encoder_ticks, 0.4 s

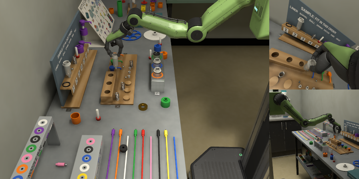R joints 37 7 70 -71 9, 684 -228 169, 0 0 -100, 98 -19 0, 21, tips 15 28 124, 24 64 125, 7 65 125, -10 43 55. Torso joints 815. Base. Camera 510 925 857, 6 -78 -62, -100 -5 -3
2474,2123,2843,1245,2147,21,15,28,124,24,64,125,7,65,125,-10,43,55,815,0,0,2048

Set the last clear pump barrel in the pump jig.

2334,2198,3123,1082,2277,6,17,45,119,23,56,123,6,57,122,-10,44,55,815,0,0,2048
